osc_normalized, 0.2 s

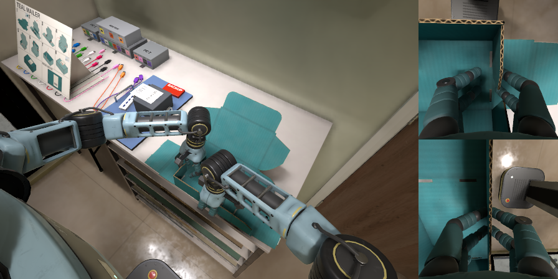R 402 -23 908, -5 0 -100, -100 -8 5, 0, tips 19 -6 129, 19 7 129, -19 7 129, -19 -6 129. L 462 124 894, -19 3 -98, -7 100 5, 23, tips 18 20 131, 19 -19 131, -19 -20 131, -19 20 131. Base. Camera 177 -160 1591, 49 36 -80, 62 -78 3

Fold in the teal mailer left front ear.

[-0.004, -0.001, 0.000, -0.001, 0.016, 0.000, 1.00, 0.000, 0.000, 0.000, 0.000, 0.000, 0.000, 0.000, 0.000, 0.000, 0.000, 0.000, 0.000, 0.019, 0.043, 0.041, 0.015, -0.233, 0.001, 0.58, 0.000, -0.009, 0.000, 0.000, 0.000, 0.000, 0.000, 0.014, -0.001, 0.000, 0.000, 0.000, 0.000, 0.000, 0.000]
